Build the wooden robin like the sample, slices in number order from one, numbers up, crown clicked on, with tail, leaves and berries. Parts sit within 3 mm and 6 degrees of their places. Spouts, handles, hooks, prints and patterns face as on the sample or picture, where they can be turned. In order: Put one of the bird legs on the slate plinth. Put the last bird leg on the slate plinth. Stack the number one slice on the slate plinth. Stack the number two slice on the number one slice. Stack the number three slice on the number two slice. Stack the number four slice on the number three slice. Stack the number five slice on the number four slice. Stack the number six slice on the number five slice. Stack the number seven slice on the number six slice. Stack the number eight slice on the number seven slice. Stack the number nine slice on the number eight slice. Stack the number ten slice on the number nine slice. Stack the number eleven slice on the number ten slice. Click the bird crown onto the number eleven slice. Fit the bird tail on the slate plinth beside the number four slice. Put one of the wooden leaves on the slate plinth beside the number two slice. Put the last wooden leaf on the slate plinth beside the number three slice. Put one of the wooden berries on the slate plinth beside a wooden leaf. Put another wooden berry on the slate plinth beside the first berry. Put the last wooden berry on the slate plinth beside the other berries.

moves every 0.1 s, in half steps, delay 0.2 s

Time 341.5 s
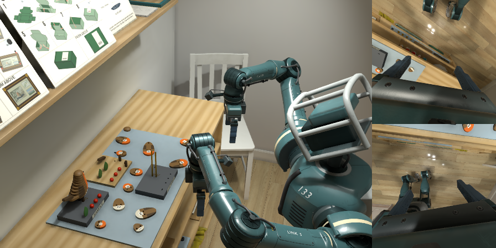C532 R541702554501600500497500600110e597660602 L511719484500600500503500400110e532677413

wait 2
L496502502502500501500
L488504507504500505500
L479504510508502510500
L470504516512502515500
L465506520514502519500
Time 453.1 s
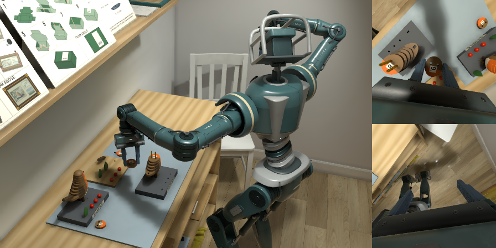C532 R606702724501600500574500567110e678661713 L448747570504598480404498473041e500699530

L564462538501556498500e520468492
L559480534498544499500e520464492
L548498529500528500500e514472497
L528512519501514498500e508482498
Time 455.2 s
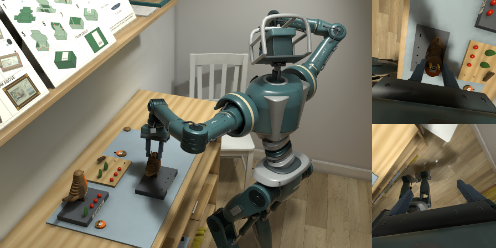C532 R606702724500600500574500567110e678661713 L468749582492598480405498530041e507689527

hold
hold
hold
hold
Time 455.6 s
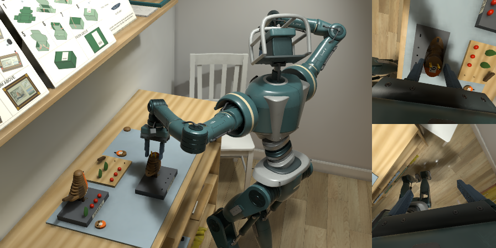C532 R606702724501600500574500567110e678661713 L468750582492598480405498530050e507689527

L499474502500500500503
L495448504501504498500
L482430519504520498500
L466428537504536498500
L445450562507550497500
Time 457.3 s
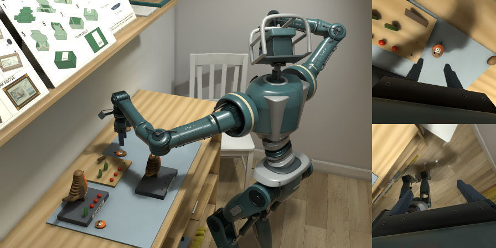C532 R606702724500600500574500567110e678661713 L429764627499600502511498599053e475722568

L496534502
L498516499501500503500
hold
L500500500
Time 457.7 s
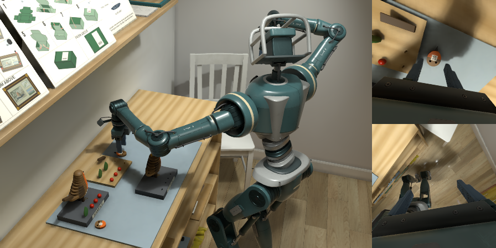C532 R606702724500600500574500567110e678661713 L428772628499600502517499599053e476724570

hold
hold
L498518499500504500500
L498534499498506499500
L498538499
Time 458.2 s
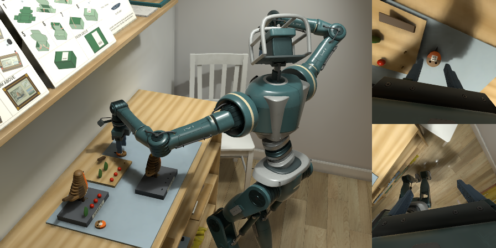C532 R606702724500600500574500567110e678661713 L427773628499600502518499598053e476725570

L500528500500502500500
hold
L500504500
hold
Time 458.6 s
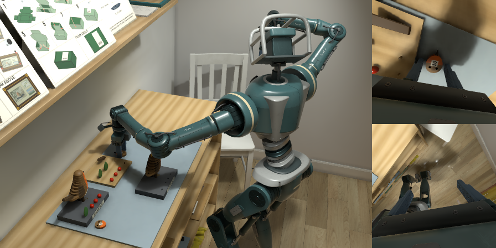C532 R606702724501600500574500567110e678661713 L427779628499600501520499598053e476726570

hold
hold
L500500500500500500479
hold
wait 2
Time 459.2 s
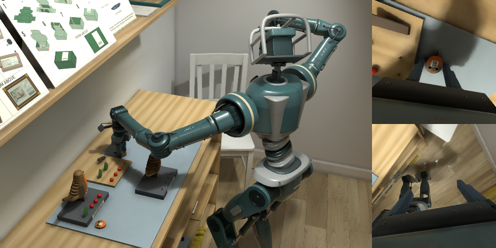C532 R606702724501600500574500567110e678661713 L427779628499600501520499598043e476726570

hold
hold
L500500500500500500490
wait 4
L501480498
L504456498500504500500
L513436487500518500500
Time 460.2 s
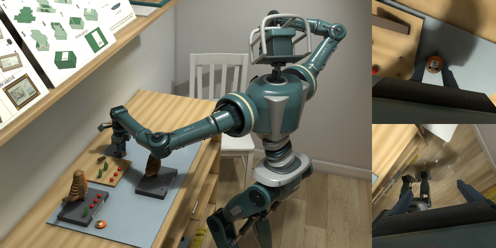C532 R606702724501600500574500567110e678661713 L427779628499600501520499598039e476726570

L525428473500536500500
L533428462500550500500
L539436456500560500500
L544442452499564497500
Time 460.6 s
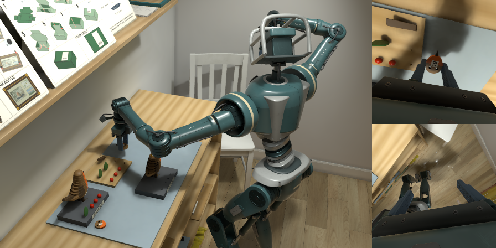C532 R606702724501600499574500567110e678661713 L431765624498600501538500593039e476722565

L546446449499564497500
L550452447501562498500
L551454445500564500500
L551456445500564500500
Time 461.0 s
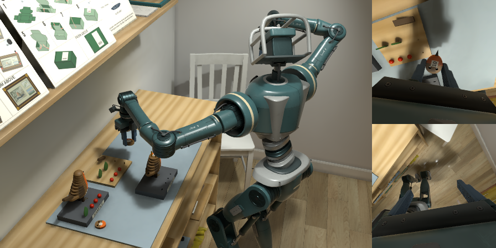C532 R606702724501600499574500567110e678661713 L442752612499600501579500561039e483710549

L552458443499564497500
L552460443499564497500
L553464442500564500500e560450449
L554468440500562500500e570452448
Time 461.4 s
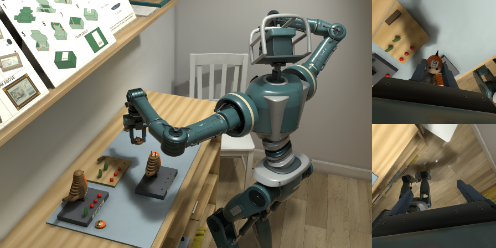C532 R606702724501600499574500567110e678661713 L453743600499600501598501518039e493698537

L554472440501560498500
L549480444499544497500
L542490451498528499500
L527504470
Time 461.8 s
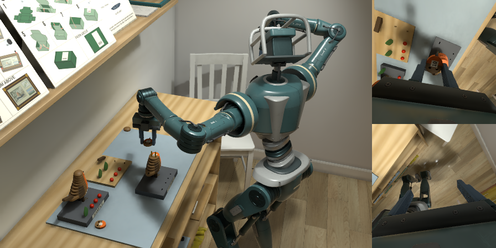C532 R606702724501600499574500567110e678661713 L463737589498600501598502479039e505690528

L513512487500504500500
L503512495
hold
hold
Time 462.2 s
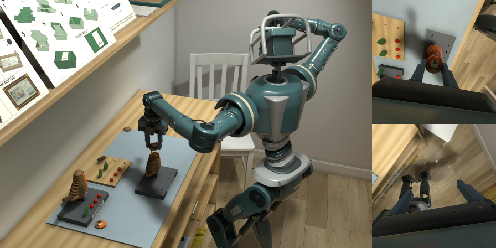C532 R606702724501600500574500567110e678661713 L469738583499600501596502471039e515686524

hold
hold
L499510502
L501522503500502500500
L501532503
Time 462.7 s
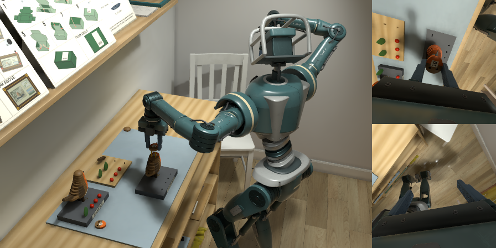C532 R606702724501600500574500567110e678661713 L468739583499600501596502471039e515686524

L500534500
L500532500
L501524503
L499512502
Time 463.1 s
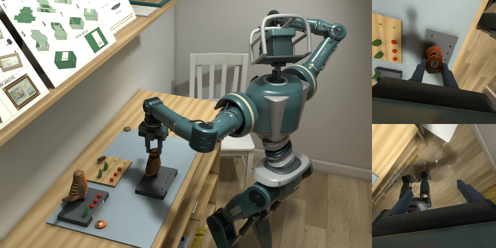C532 R606702724501600500574500567110e678661713 L468746583499600501595501470039e515686524

hold
hold
L501502503500500500510
L501502503500500500509
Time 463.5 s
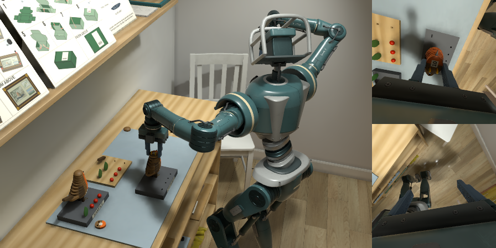C532 R606702724500600500574500567110e678661713 L468747583499600501595501470039e514686524

hold
hold
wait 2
L498478496
L494458491500496500503
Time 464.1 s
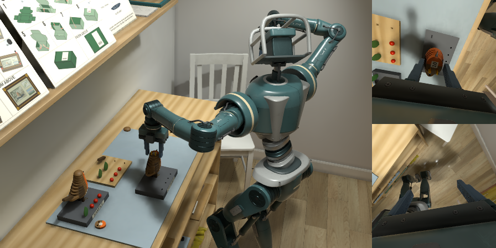C532 R606702724501600500574500567110e678661713 L468748584499600501595501470048e514686524

L481454471501484498500e512504493
L464464450504472498500e517500492
L452482432506458499500e522494493
L447498424506444499500
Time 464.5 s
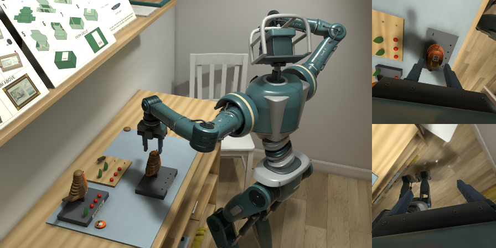C532 R606702724500600499574500567110e678661713 L466740579499600501597501478051e517686523

L444512422506438502500
L444518422506436502500
L444524425506438502500
L444528425507438504500
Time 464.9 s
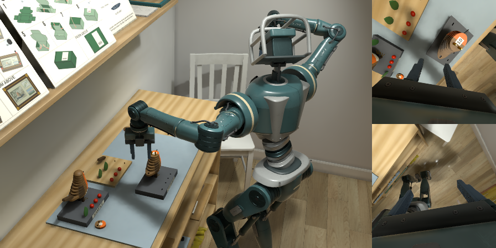C532 R606702724500600499574500567110e678661713 L454740563498600506598501518051e520684522

L444532425506438506500e493510500
L444534425504436505500e487514501
L445538427504438505500e481514504
L445540427503438507500e479514506
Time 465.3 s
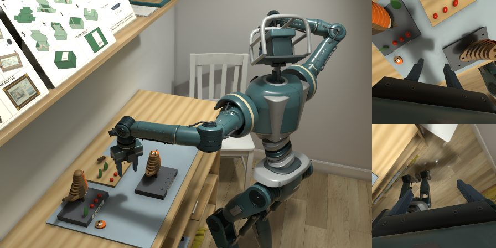C532 R606702724500600499574500567110e678661713 L442746547492599510579500561051e518686522

L447544428503438507500
L448546430502438508500
L450552431502440508500
L454556436502446508500
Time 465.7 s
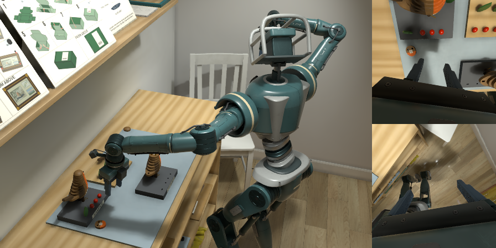C532 R606702724500600500574500567110e678661713 L432754533485599508548500588051e514689523

L462556448499462504500
L473550465498480503500
L485540483499492502500
L494528494
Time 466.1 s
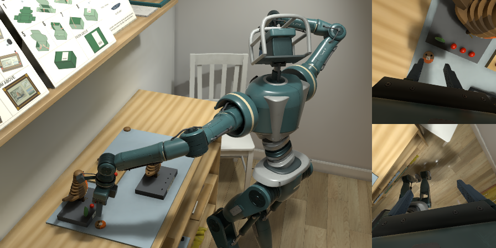C532 R606702724500600499574500567110e678661713 L422766518479598503510499599051e504695528

L498514499
hold
hold
hold
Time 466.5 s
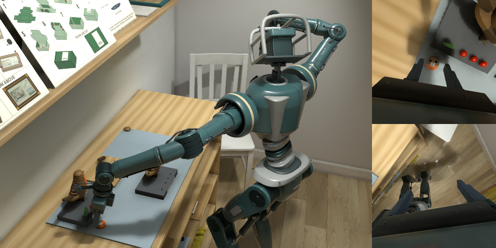C532 R606702724500600500574500567110e678661713 L420771516478598502508500600051e503696529

hold
L500520500
L501536498501502503500
L500538500
L500526500
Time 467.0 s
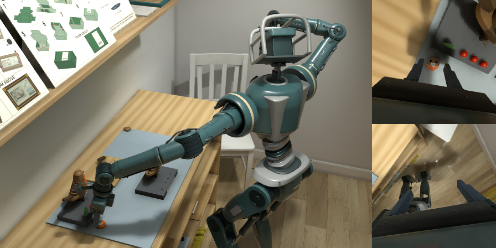C532 R606702724500600500574500567110e678661713 L420774516478598502508500600051e502697529

L502514501
hold
L501500498
hold
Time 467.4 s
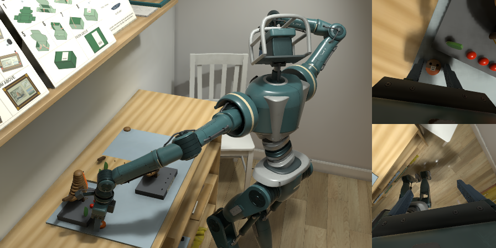C532 R606702724501600500574500567110e678661713 L420779516477597503509500600051e501698529

hold
hold
L500500500500500500478
hold
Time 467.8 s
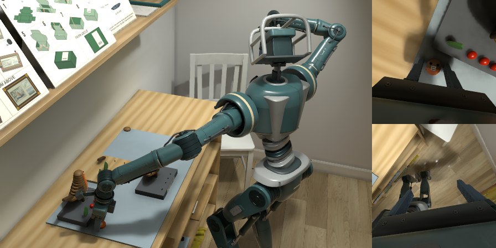C532 R606702724501600500574500567110e678661713 L420779516477597503509500600051e501698529

hold
hold
hold
hold
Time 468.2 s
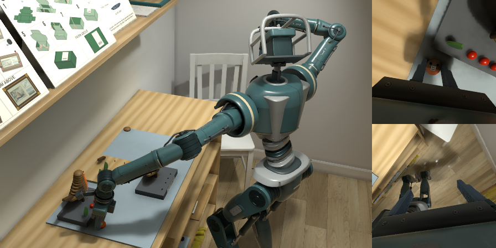C532 R606702724501600500574500567110e678661713 L420779516477597502509500600036e501698529

L500500500500500500490
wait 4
L501478503
L504454508500496500500e521486487
L519432525500484500500e539470478
L534420547500470500500
L547418567500454500500
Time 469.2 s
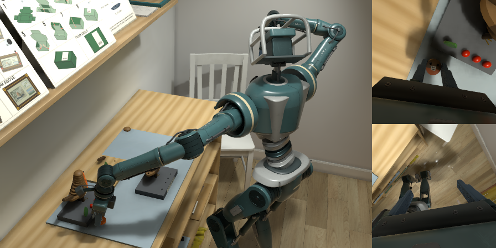C532 R606702724501600500574500567110e678661713 L421772517477597502506500600036e503697528

L558426582501442498500
L564434591501436498500
L569440594501434498500e534442506
L570446597500434500500e525452509
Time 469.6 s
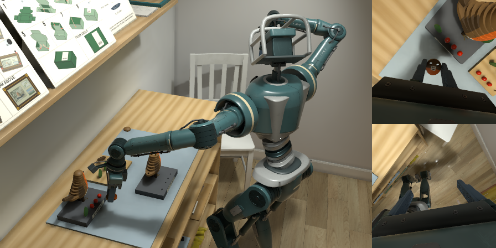C532 R606702724501600500574500567110e678661713 L434754535478597493466499594036e516680525

L572450598500434500500
L572454601501436498500
L572458601503436499500
L572464601503438499500
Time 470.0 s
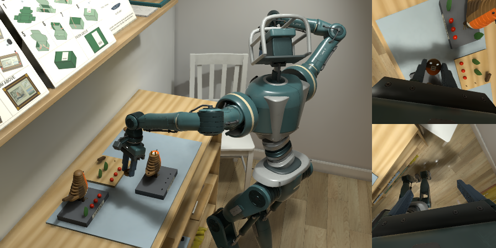C532 R606702724501600500574500567110e678661713 L449742556483597484427499568036e520670528

L572472598501442498500
L562482584502458497500
L548494568502476497500
L531506544504488498500
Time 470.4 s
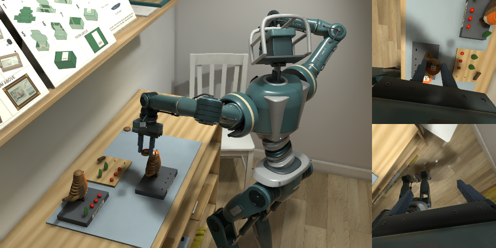C532 R606702724501600500574500567110e678661713 L462736574490597479407498537036e518665532

L516516523
hold
hold
hold
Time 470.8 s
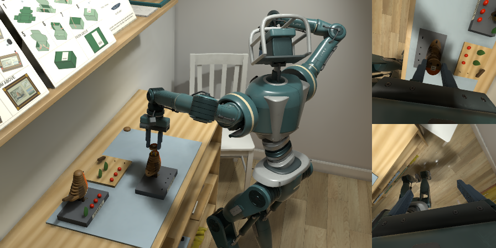C532 R606702724501600500574500567110e678661713 L468738582492598480404499529036e514664534

hold
L500502500
hold
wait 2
L500510500
